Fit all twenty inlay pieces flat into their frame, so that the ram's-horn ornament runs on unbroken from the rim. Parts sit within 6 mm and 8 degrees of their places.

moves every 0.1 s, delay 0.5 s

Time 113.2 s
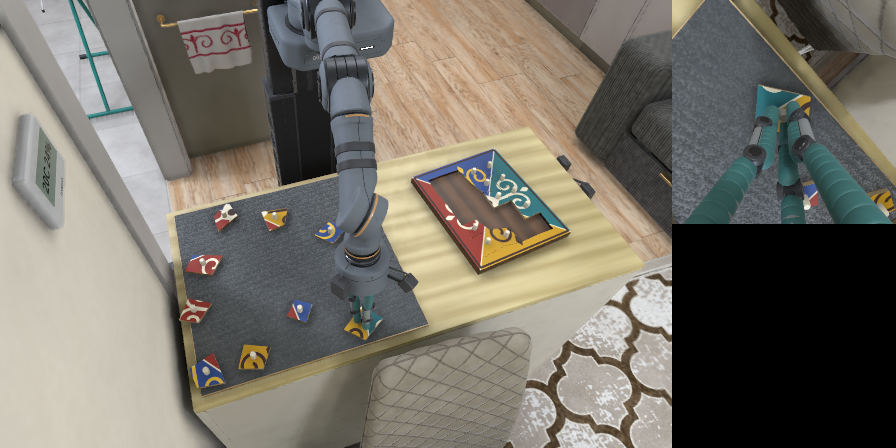C554 R512721351505598483530482406011e503627419

R533483525501490501500
R544488533501487501500
R550494538501484502500
R552498540501483501500
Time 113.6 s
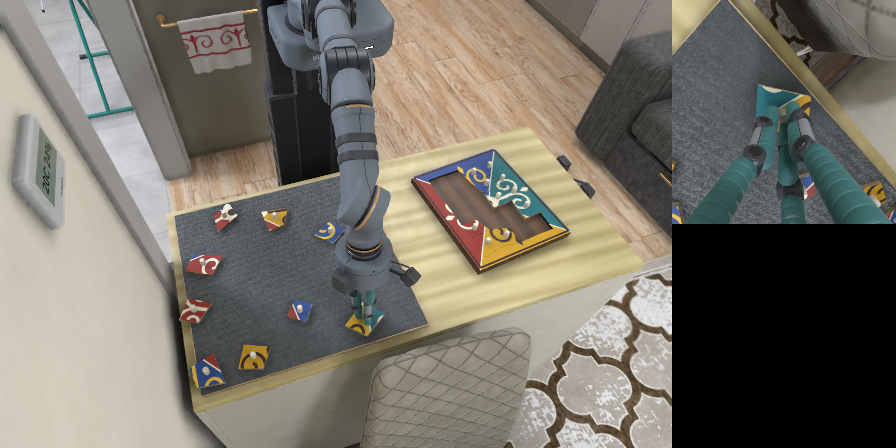C554 R514714353505598484532483407011e504620420

R552500541502484501500
R552500540502484501500
R552500540501483501500
R552500540501483500500
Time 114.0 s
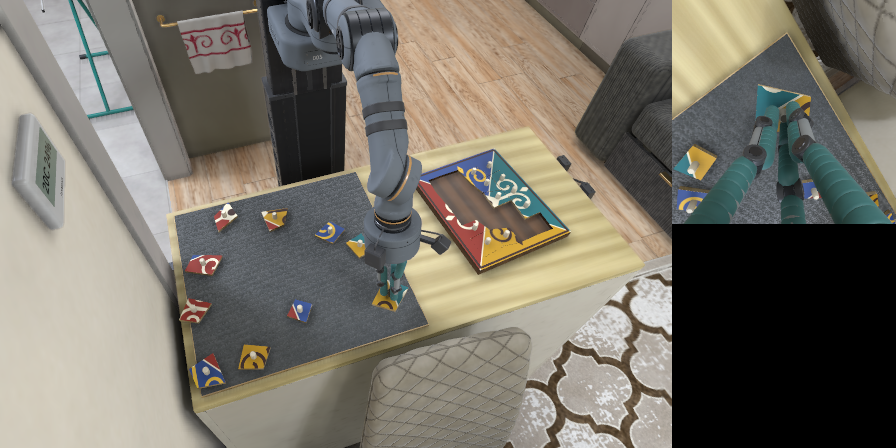C554 R534708368507599485552484416011e516606427

R553500540501483500500
R552500540501484500500
R552500540501483500500
R552501540501483500500
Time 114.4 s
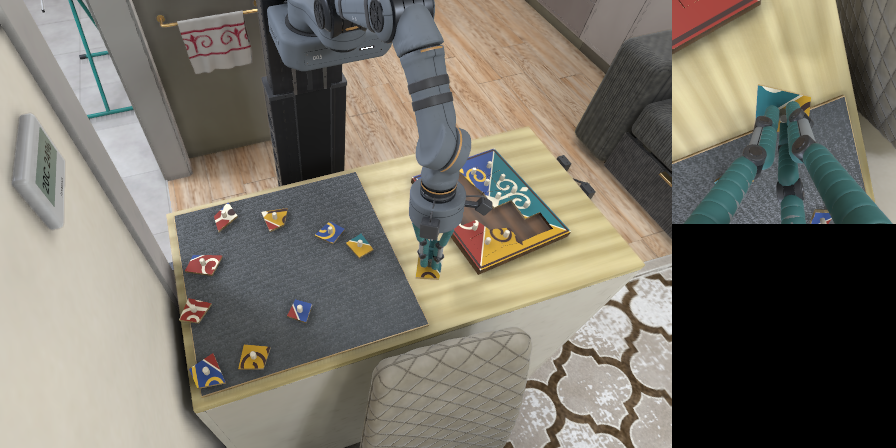C554 R554708383508599488569486429011e530600435

R552503540500484500500
R551506539500484499500
R546510535500485499500
R537513528500488499500
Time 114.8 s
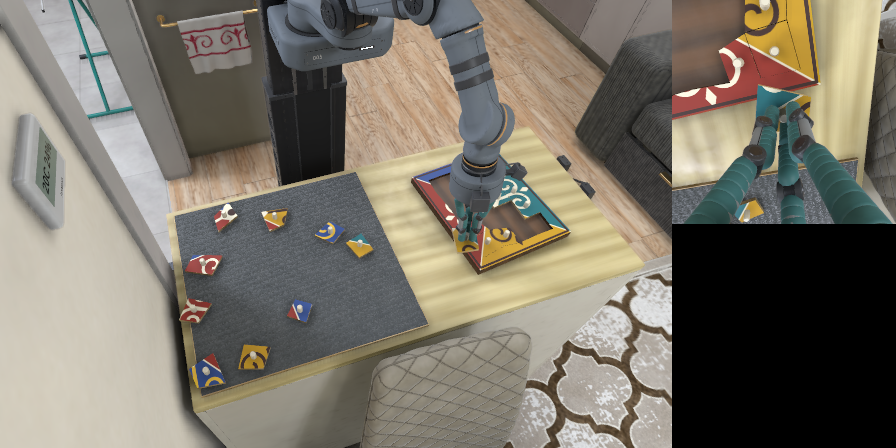C554 R576708400510599491585487449011e543597445

R525513519500492499500
R514511510500496499500
R506507504500498499500
R502504501
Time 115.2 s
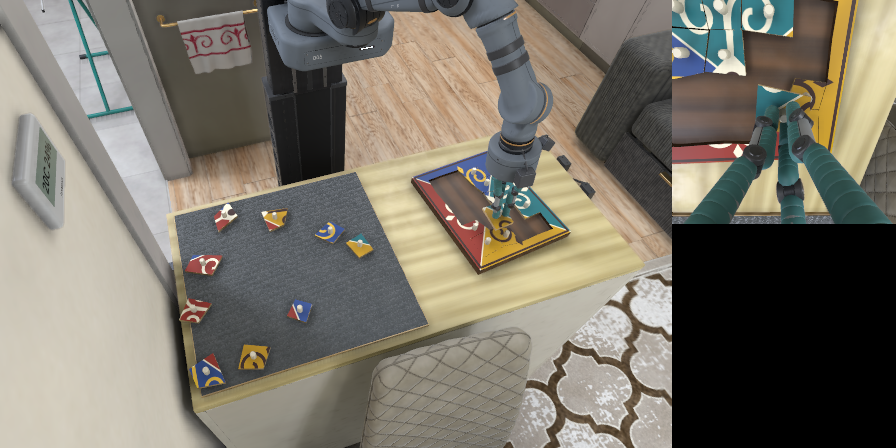C554 R598711417512599494594487470011e557600454

R500501500
hold
hold
R499500500500500501500
